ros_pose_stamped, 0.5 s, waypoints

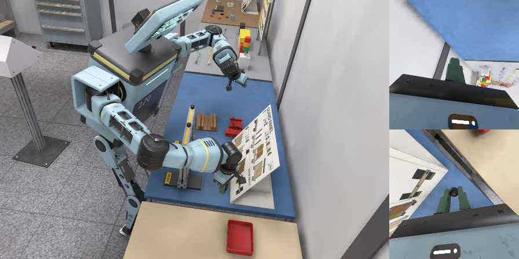R 564 -143 69, 1 -1 -100, -24 -97 0, 19. L 406 468 230, 31 63 -71, -93 34 -10, 0. Base. Camera 775 -950 1043, -33 71 -63, 88 46 6
right_pose: {position: {x: 0.5644, y: -0.1425, z: 0.0689}, orientation: {x: 0.993, y: -0.119, z: 0.005, w: 0.003}}
right_gripper: {position: 0.0187}
left_pose: {position: {x: 0.4058, y: 0.4680, z: 0.2296}, orientation: {x: -0.544, y: 0.748, z: 0.179, w: 0.335}}
left_gripper: {position: 0.0000}
base: {forward: 0.0000, left: 0.0000, turn_left: 0.000}

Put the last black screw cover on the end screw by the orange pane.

right_pose: {position: {x: 0.5167, y: -0.1474, z: 0.2512}, orientation: {x: 0.999, y: 0.038, z: 0.001, w: 0.002}}
right_gripper: {position: 0.0000}
left_pose: {position: {x: 0.4057, y: 0.4679, z: 0.2297}, orientation: {x: -0.544, y: 0.748, z: 0.179, w: 0.335}}
base: {forward: -0.0001, left: 0.0002, turn_left: 0.000}
